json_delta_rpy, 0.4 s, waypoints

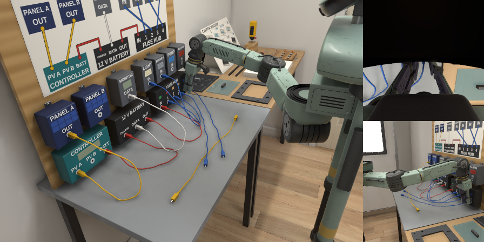R 823 -357 67, 25 -1 -97, 0 -100 1, 24. Base. Camera 175 795 648, 45 -73 -51, -87 -49 -6

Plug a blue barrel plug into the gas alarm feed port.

{"arm": {"position": {"x": -62.1, "y": 9.9, "z": 28.2}, "rotation": {"roll": 0.1, "pitch": 0.3, "yaw": 5.2}}}
